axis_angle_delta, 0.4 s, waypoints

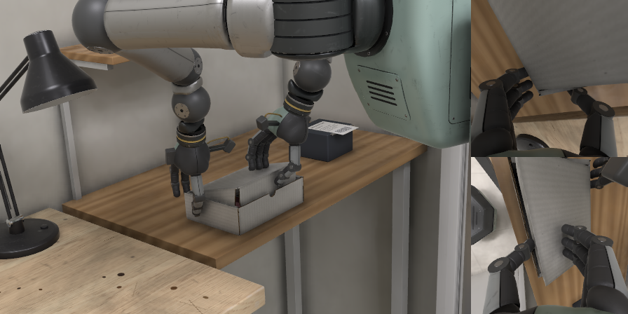R 553 42 97, 28 31 -91, 90 25 36, 43, tips 0 -33 146, 23 28 147, 0 28 147, -23 30 146. L 607 205 51, 27 -4 -96, -95 14 -27, 55, tips 0 37 145, 23 -37 147, 0 -36 146, -23 -36 146. Base. Camera -717 738 616, 85 -41 -32, -45 -89 -6

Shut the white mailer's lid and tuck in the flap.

right position: -0.3 0.0 -0.3; rotation: 0.00 1.00 -0.01 1.1; gripper: 4.3; thumb: 0.0 0.4 -0.2; index: 0.0 0.7 0.0; middle: 0.0 0.7 0.0; ring: 0.0 0.2 0.1
left position: 0.0 0.0 -0.1; rotation: 0.17 0.40 -0.90 0.2; gripper: 5.6; thumb: 0.0 0.0 0.0; index: 0.0 0.6 0.0; middle: 0.0 0.0 0.0; ring: 0.0 0.0 0.0
base: 0.0 0.0 0.0
